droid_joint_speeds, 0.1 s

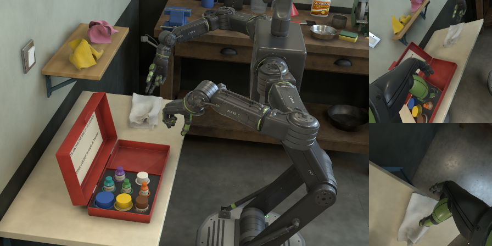R joints 70 58 -85 93 -92 58 -51, 528 -235 891, 24 81 -53, 6 -56 -83, 88, tips 15 -4 125, 24 98 126, 6 98 126, -10 40 66, -21 39 60. L joints 86 104 -78 130 107 -54 -16, 340 336 1054, 8 -6 -100, -78 62 -10, 40, tips 15 -19 124, 24 -74 125, 6 -75 125, -10 -40 66, -22 -39 60. Torso joints 443. Base. Camera 212 1746 1965, 6 -84 -53, -99 -10 5

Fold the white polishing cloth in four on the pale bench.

[-0.22, 0.01, 0.03, -0.12, 0.16, -0.28, -0.17, 0.09, 0.000, 0.000, 0.000, 0.000, 0.000, 0.000, 0.000, 0.000, 0.000, 0.000, 0.000, 0.000, 0.000, 0.000, 0.000, 0.00, 0.00, 0.00, 0.00, 0.00, 0.00, 0.00, 0.58, 0.000, 0.000, 0.000, 0.000, 0.000, 0.000, 0.000, 0.000, 0.000, 0.000, 0.000, 0.000, 0.000, 0.000, 0.000, 0.000, 0.000, 0.000, 0.00]
